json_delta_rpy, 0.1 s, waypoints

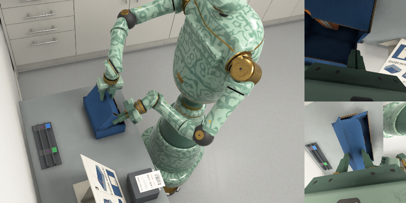R 510 -36 169, 10 0 -99, -99 7 -10, 38. L 506 67 112, 89 -4 -46, 4 100 0, 2. Base. Camera 886 836 1435, -36 -49 -80, -90 42 15

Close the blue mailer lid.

{"right": {"position": {"x": 4.2, "y": -1.1, "z": -10.4}, "rotation": {"roll": -0.1, "pitch": 0.2, "yaw": -0.1}, "grip": 0.33}, "left": {"position": {"x": -0.1, "y": -0.8, "z": 0.6}, "rotation": {"roll": -0.4, "pitch": 0.6, "yaw": -0.1}, "grip": 0.00}, "base": {"forward": 0.2, "left": -0.2, "turn_left": 0.0}}
